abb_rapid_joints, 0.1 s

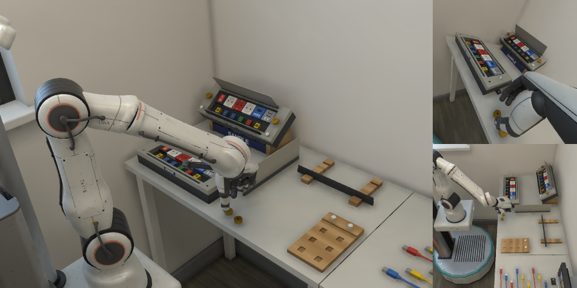R joints 24 -9 137 38 55 -106, 455 -18 60, -2 11 -99, 84 55 4, 41, tips 21 35 177, 34 98 178, 9 98 178, -14 57 94, -30 55 84. Torso joints 385. Base. Camera -303 -835 929, 57 64 -52, 71 -70 -8
MoveAbsJ [24.5,-9.2,136.9,38.2,54.8,-105.9], vmax, fine, tool0;
g_MoveTo 41.4;
Set_thumb [21.2,35.2,176.7];
Set_index [33.7,98.2,178.3];
Set_middle [8.6,97.7,177.9];
Set_ring [-13.8,56.9,93.9];
Set_little [-29.9,55.4,84.5];
Set_torso [385.4];
Set_base [0.0,0.0,0.0];

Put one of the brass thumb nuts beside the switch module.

MoveAbsJ [24.4,-8.9,137.1,38.7,54.5,-106.2], vmax, fine, tool0;
g_MoveTo 41.7;
Set_thumb [21.1,35.0,176.7];
Set_index [33.7,98.1,178.4];
Set_middle [8.6,97.9,177.9];
Set_ring [-13.9,56.7,94.3];
Set_little [-29.8,55.6,84.0];
